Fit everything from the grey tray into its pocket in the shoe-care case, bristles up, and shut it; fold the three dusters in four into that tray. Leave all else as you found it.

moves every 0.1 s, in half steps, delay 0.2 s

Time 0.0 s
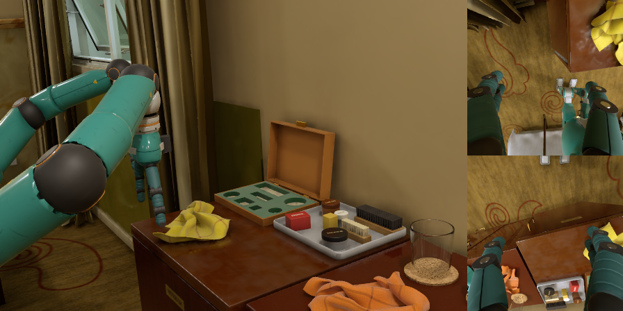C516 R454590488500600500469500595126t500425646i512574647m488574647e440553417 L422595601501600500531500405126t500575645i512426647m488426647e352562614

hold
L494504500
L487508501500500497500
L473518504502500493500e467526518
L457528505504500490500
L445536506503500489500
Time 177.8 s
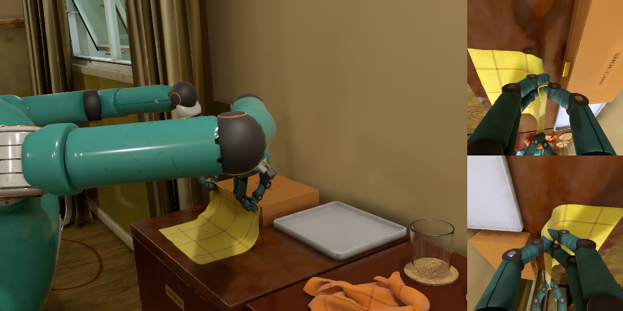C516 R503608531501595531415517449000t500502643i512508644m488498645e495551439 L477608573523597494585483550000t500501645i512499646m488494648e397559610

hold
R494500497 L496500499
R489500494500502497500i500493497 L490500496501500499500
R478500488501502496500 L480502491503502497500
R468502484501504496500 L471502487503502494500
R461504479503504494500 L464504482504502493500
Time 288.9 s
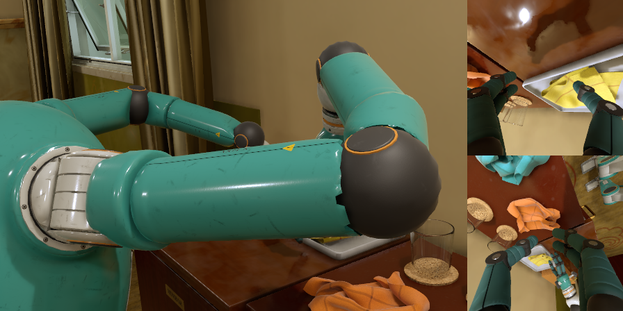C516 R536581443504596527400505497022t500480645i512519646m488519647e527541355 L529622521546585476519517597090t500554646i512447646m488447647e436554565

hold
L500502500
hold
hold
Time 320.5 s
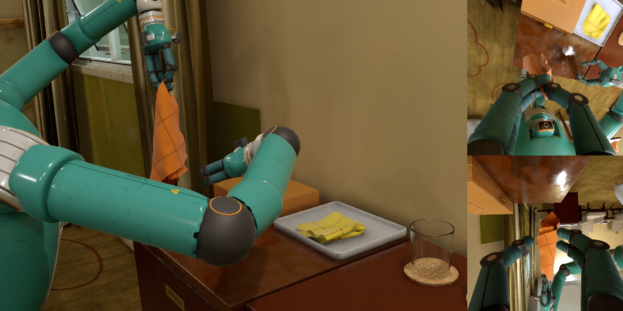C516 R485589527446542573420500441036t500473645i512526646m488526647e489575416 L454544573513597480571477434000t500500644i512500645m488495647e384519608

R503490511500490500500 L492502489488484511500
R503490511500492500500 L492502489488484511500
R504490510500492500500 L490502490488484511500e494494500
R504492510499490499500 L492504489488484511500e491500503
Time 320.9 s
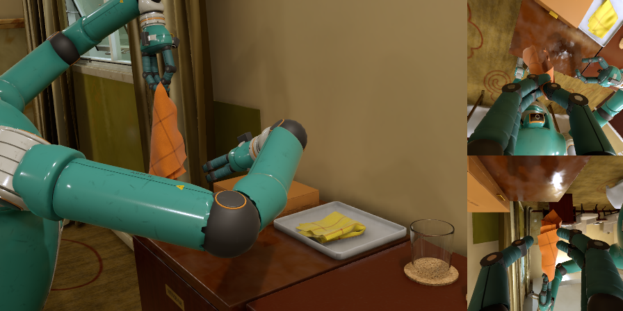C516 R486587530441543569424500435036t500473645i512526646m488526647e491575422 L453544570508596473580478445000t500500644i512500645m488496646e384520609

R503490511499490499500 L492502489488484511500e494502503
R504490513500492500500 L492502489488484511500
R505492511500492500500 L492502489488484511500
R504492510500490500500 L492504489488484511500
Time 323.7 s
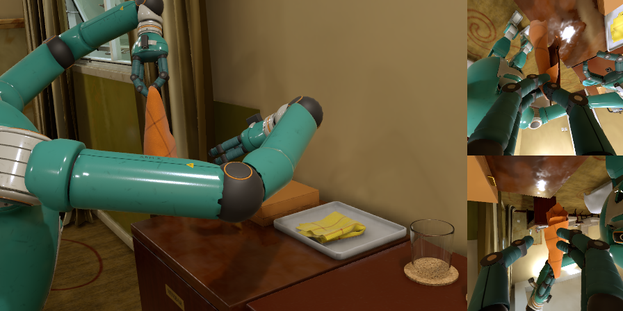C516 R488581537428544554440500420036t500473645i512526646m488526647e494571442 L447546561500586449598491484000t500500644i512500645m488497646e380522611

hold
hold
L500500500500504500500
L501500501500508500500
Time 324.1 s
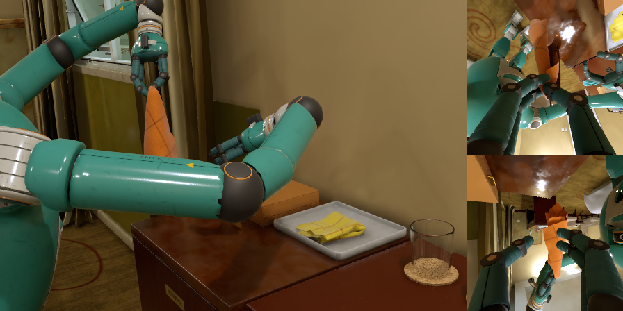C516 R488581537428544554440500420036t500473645i512526646m488526647e494571442 L447546561500586449598491484000t500500644i512500645m488497646e380522611

L504502501500514500500
L504502501501522499500
L503502503501526499500
L503502503503528500500
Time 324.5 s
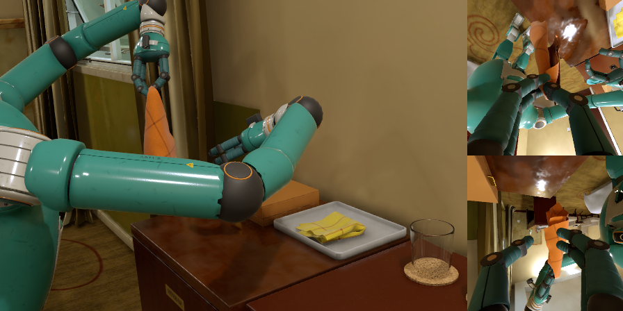C516 R488581537428544554440500420036t500473645i512526646m488526647e494571442 L447546562496586450597491476000t500500644i512500645m488496646e382522611

L506504503503530500500
L506502503501530499500
L506502503500530500500
L504502504501530499500
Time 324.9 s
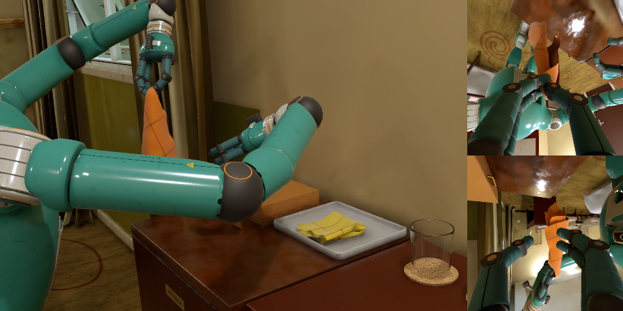C516 R488581537428544554440500420036t500473645i512526646m488526647e494571442 L448547562487587453591491459000t500500644i512501645m488496646e388523608

L504504501503530500500e523490483
Re499494499 L504504501503530500500e517478481
Re501506501 L504502501501530499500e514476480
R500506500500500500500 L504506504501530499500e517482481
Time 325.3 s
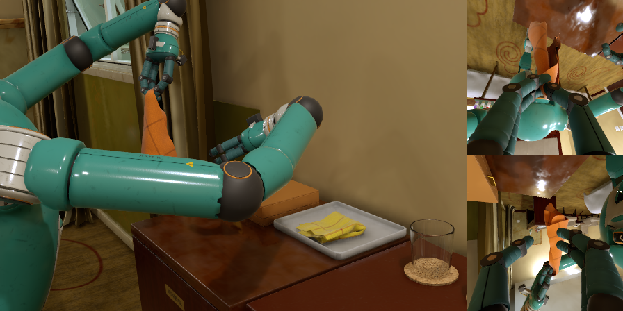C516 R488581537428544554440500420036t500473645i512526646m488526647e493571442 L448547563477588458578491438000t500500644i512501645m488495646e394523605

L506500503501528499500e516480479
L504498501501528499500e517478478
L504502501501530499500e516484479
L504502501500530500500e515476475
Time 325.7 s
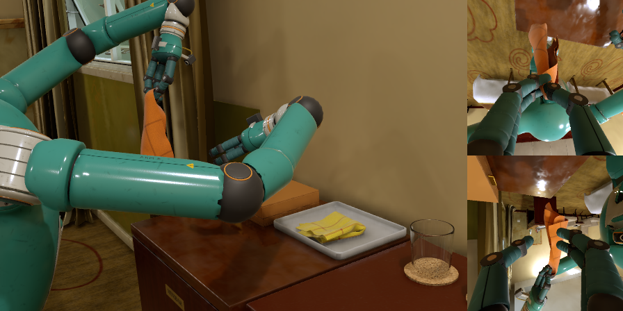C516 R488581537428544554440500420036t500473645i512526646m488526647e493571442 L449548564470588464564491424000t500500644i512501645m488495646e397518601

R500498500 L506500503501530501500e510464468
L504500501500530500500e510464468
L506500500500530500500e512468466
L506502500500528500500e512470466
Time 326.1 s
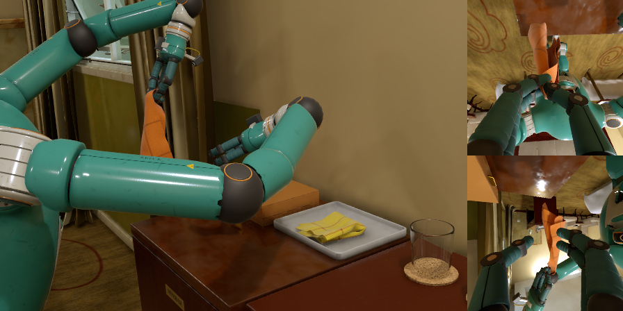C516 R488581537428544554440500420036t500473645i512526646m488526647e493571442 L450548565462589473544492411000t500500644i512501645m488495647e400513595

L504500501500528500500e511468465
L504498501500530500500e511472465
L504500501500530500500e512476466
L506500500500530500500e510480468
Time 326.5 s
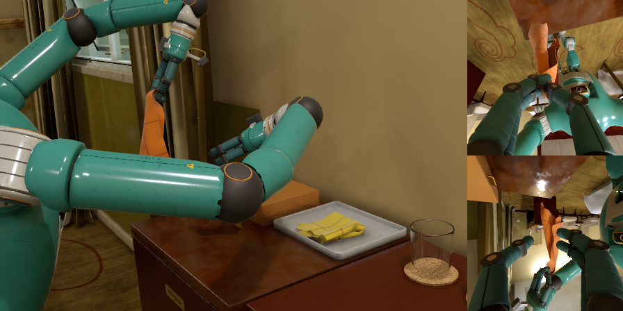C516 R488581537428544554440500420036t500473645i512526646m488526647e493571442 L451548565457588481524491403000t500500644i512501645m488495647e402506588

L506500500500530500500e510482468
L503502500501530501500e510486470
L503500500500528500500e506488477
L504500501500526500500
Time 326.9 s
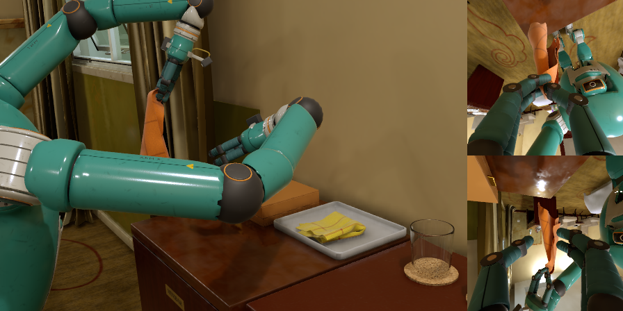C516 R488581537428544554440500420036t500473645i512526646m488526647e493571442 L452549565454588491502491400000t500500644i512501645m488495647e405502581

L504500501500518500500e506494486
L503502500500512500500
L500500500500506500500
hold
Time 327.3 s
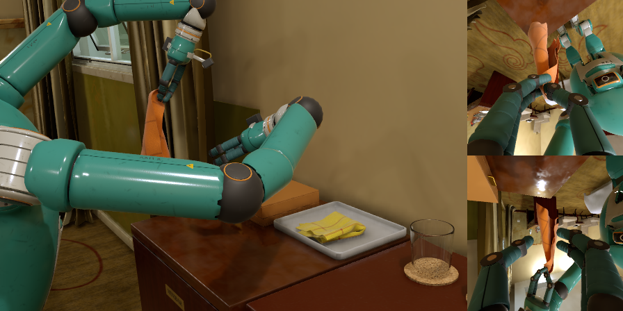C516 R488581537428544554440500420036t500473645i512526646m488526647e493571442 L453549566453588499486491401000t500500644i512501645m488495647e406500577

hold
hold
hold
hold
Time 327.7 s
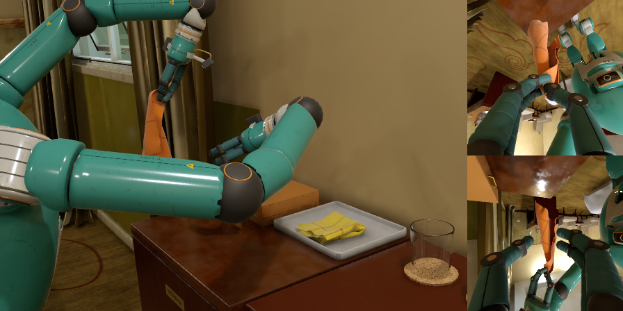C516 R488581537428544554440500420036t500473645i512526646m488526647e493571442 L453549566453588500485491402000t500500644i512501645m488495647e406500577

hold
hold
hold
hold
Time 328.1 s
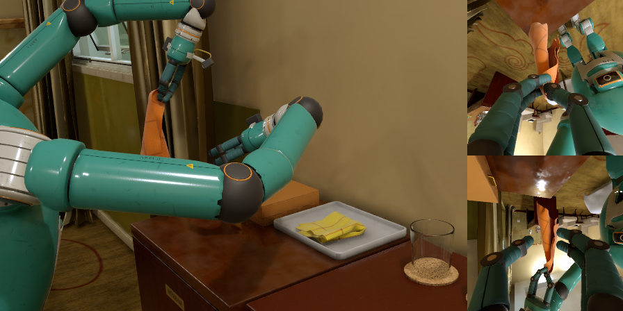C516 R488581537428544554440500420036t500473645i512526646m488526647e493571442 L453549566453588500485491402000t500500644i512501645m488495647e406500577

hold
hold
hold
hold
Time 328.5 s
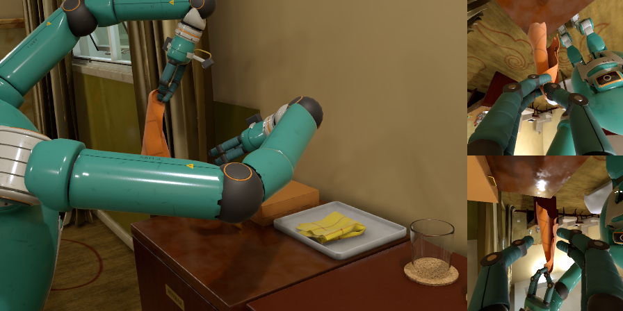C516 R488581537428544554440500420036t500473645i512526646m488526647e493571442 L453549566453588500485491402000t500500644i512501645m488495647e406500577

hold
hold
hold
hold
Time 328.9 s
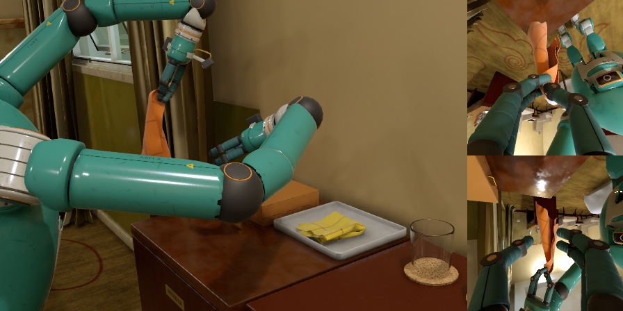C516 R488581537428544554440500420036t500473645i512526646m488526647e493571442 L453549566453588500485491402000t500500644i512501645m488495647e406500577

hold
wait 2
R491500503501498501500t500505500i500495500m500495500
R481500507
R469502514501496504500t500501500i500499500m500499500
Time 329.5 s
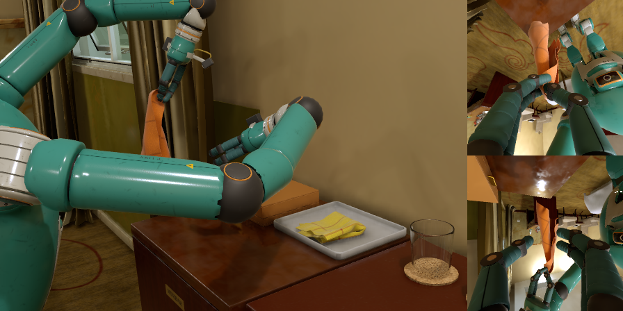C516 R488581537428544554440500420036t500473645i512526646m488526647e493571442 L453549566453588500485491402000t500500644i512501645m488495647e406500577

R459504518504496507500t500507498i500494499m500494498
R453504520506496509500t500501500i500499500m500499500
R452504519506494509500t500506499i500495499m500494499
R450504520504494507500t500498501i500501501m500501501
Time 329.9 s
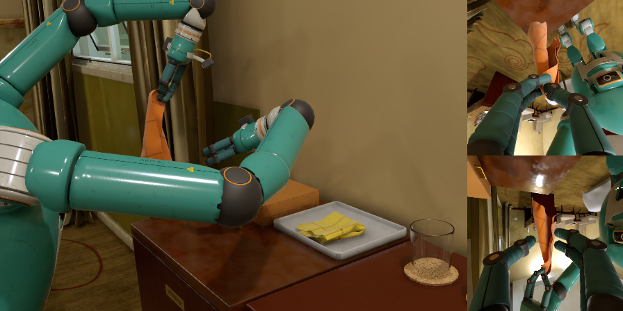C516 R483581539426542553442500419029t500476645i512522646m488522647e493574443 L453549566453588500485492402000t500500644i512501645m488495647e406500577

R450504520504494507500
R450502520507494507500e487534518
R452504522507496507500i500501500e486534520
R453506520504496507500
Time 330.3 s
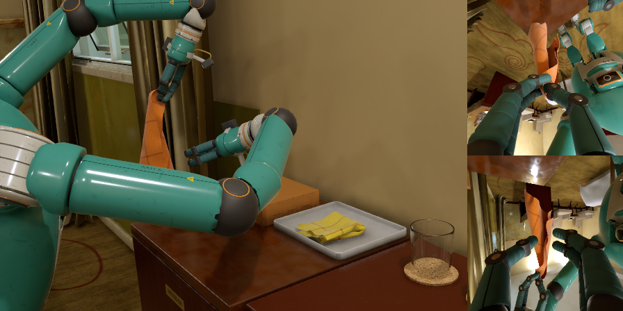C516 R472582543422535551445499417022t500480645i512520646m488519646e491579446 L453549566453588500485491402000t500500644i512501645m488495647e406500577

R457504519503496506500
R466506516 L500500500
R473506515501498501500
R476506512
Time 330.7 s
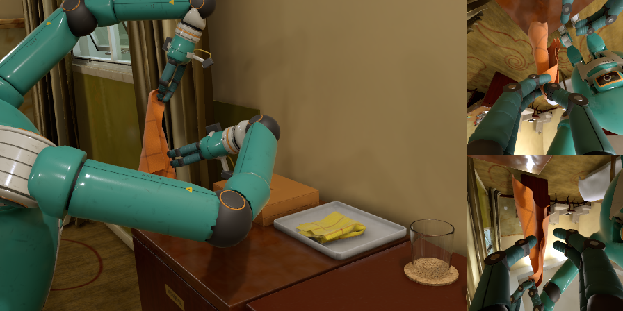C516 R461583548418529550448500414026t500478645i512521647m488520647e488585450 L453549566453588500485491402000t500500644i512501645m488495647e406500577

R476508512
R479508512
R480508514
R480506514
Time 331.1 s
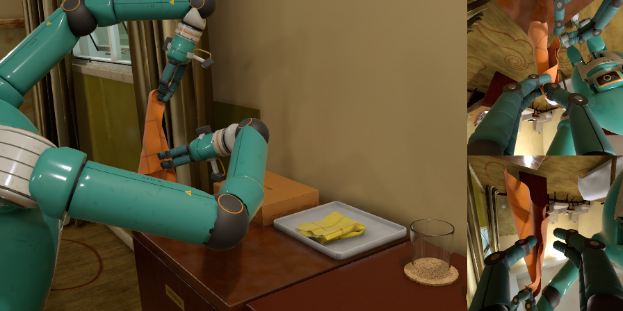C516 R456584551417528549449500414026t500478645i512521647m488520647e487587452 L453549566453588500485491402000t500500644i512501645m488495647e406500577

R480506511
R486506508
R490504507
hold
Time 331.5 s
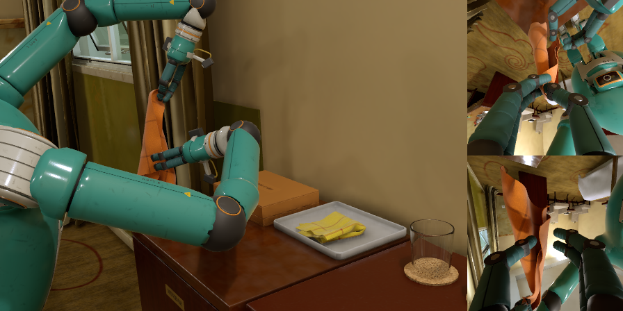C516 R451586554417528549449500414026t500478645i512521647m488520647e486588454 L453549566453588500485491402000t500500644i512501645m488495647e406500577

hold
hold
hold
hold
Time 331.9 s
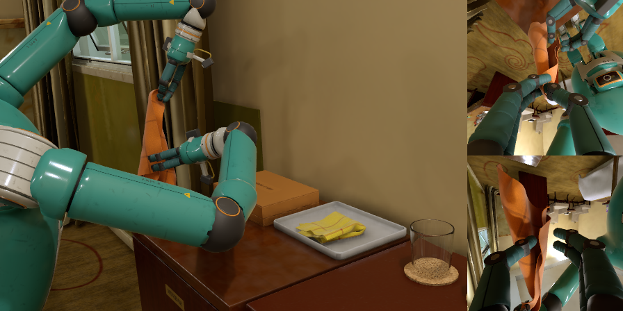C516 R450586554417528549449500414026t500478645i512521647m488520647e485589455 L453549566453588500485491402000t500500644i512501645m488495647e406500577

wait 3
R500502503t500502500i500497500m500497500
R498506507t500505500i500495500m500495500
Ri500495500m500495500
Rt500505500i500495500m500495500
Rt500505500i500495500m500495500
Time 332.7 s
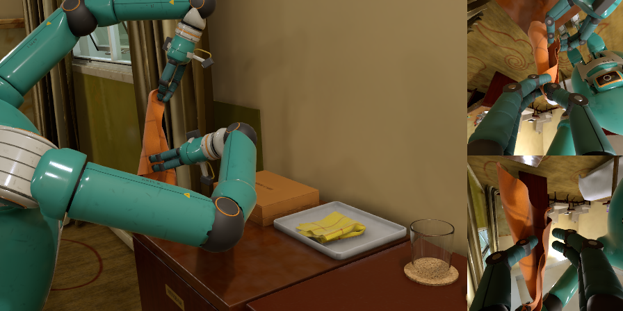C516 R449587555417528549449500414020t500481645i512518647m488517647e485589455 L453549566453588500485491402000t500500644i512501645m488495647e406500577

Rt500505500i500495500m500495500
Rt500505500i500495500m500494500
Rt500505500i500495500m500494500
Rt500505500i500494500m500494500
